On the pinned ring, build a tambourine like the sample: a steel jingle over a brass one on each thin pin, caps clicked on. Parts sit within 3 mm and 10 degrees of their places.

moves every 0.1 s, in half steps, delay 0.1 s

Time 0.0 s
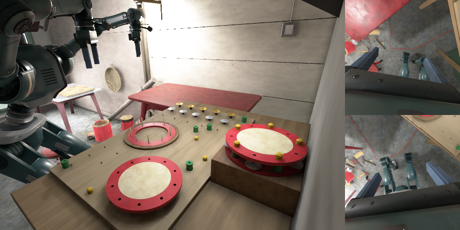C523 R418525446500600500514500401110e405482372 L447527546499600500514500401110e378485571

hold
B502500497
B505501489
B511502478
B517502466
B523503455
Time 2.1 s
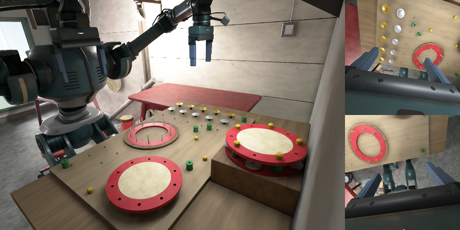C523 R436525384500600500439500421110e375482341 L528527433500600501439500421110e498485500

B509501482
hold
hold
hold
hold
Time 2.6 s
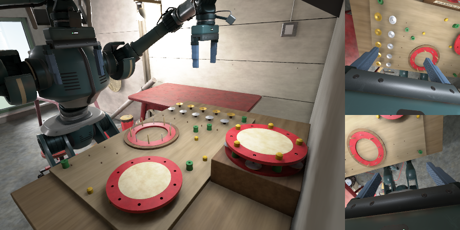C523 R436525381500600500436500423110e373482340 L529527427500600501437500423110e501485495

hold
hold
R498512489 L506516511500500500460
R494526477 L514534523500500500460
R491546460 L526558537500500500460
R488558449 L533574546500500500460
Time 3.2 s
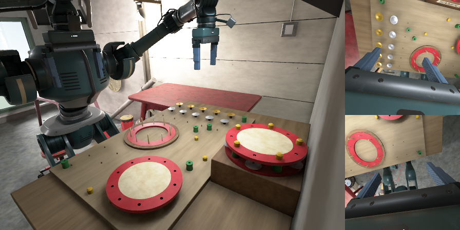C523 R435529378500600500436500423110e371486337 L531532431500600500437500423093e503489500

R487568445 L534584551500500500461
R485570447e466542476 L534586551
R485574447e465540480 L534590551
R487572447e469540482 L534592551e511554541
R489560456 L534594551e508554538
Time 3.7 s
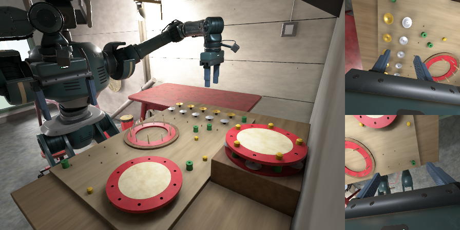C523 R431547364500600500437500423110e362498331 L540555444500600500437500423050e506501511

R491542468 L534592549
R495522485 L528574539
L519554530e503534517
R500500500 L509528516498500500500e502524513
L503510505
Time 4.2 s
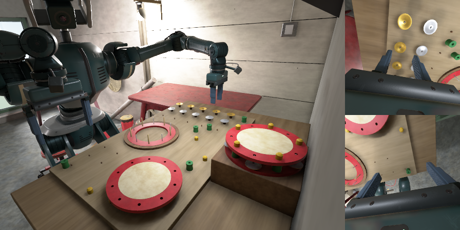C523 R430555358500600500436500423110e360501330 L547574454500600500437500423050e507511517

hold
hold
L502518500
L502538502
L502550502
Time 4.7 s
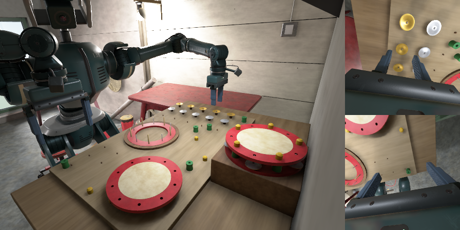C523 R430555358500600500436500423110e360501330 L547577454500600500437500423050e507512517

L500546500
L500532500
L500516500
L500506500
L500502500
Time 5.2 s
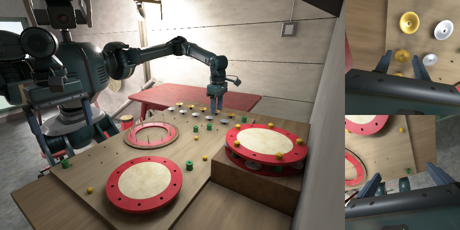C523 R430555358500600500436500423110e360501330 L547585455500600500437500423050e508515516

hold
L500500500500500500476
hold
hold
hold
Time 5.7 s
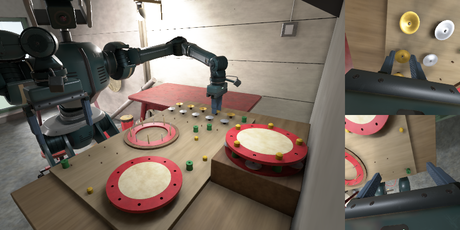C523 R430555358500600500436500423110e360501330 L547586455500600500437500423035e508515516

L500498500
L500484500
L496468497
L482464489
L464468475
